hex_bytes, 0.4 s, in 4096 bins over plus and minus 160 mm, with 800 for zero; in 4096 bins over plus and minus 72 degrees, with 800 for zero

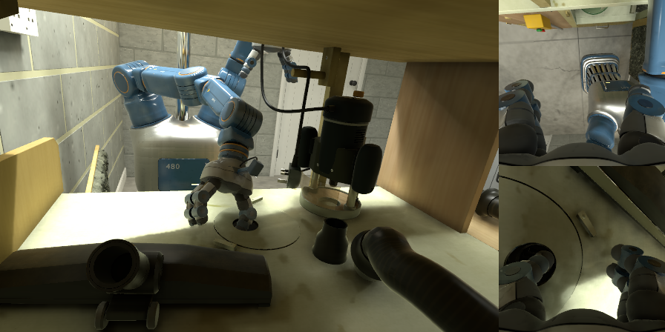R -28 267 480, -9 77 -63, -83 -41 -39, 71, tips 0 -48 116, 15 46 117, -15 46 117. L 55 3 852, 0 100 0, -96 0 -27, 115, tips 0 72 116, 15 -71 117, -15 -71 117. Camera 306, 3 31 95, 100 -9 0

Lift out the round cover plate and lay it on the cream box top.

7DA8348808008008006A480082C7FA8007D97F68007D97F6800800800800800800000800800800800800800800800800
